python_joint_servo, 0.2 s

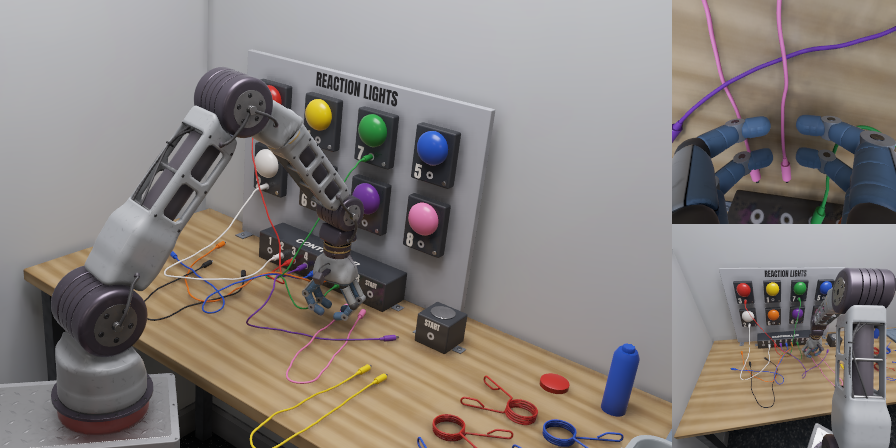R joints 63 33 107 0 40 -113, 562 -480 25, 0 -1 -100, 64 77 0, 23, tips 18 -20 131, 18 19 131, -18 19 131, -18 -19 131. Torso joints 301. Base. Camera -925 -73 893, 89 -24 -39, -23 -97 8
arm.servo_j([1.091, 0.574, 1.860, -0.001, 0.698, -1.971])
arm.gripper.move(0.023)
arm.move_thumb(0.018, -0.020, 0.131)
arm.move_index(0.018, 0.019, 0.131)
arm.move_middle(-0.018, 0.019, 0.131)
arm.move_ring(-0.018, -0.019, 0.131)
torso.move(0.301)
base.move(0.000, 0.000, 0.000)

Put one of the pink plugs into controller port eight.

arm.servo_j([1.078, 0.602, 1.814, 0.000, 0.715, -1.984])
arm.move_ring(-0.018, -0.020, 0.131)
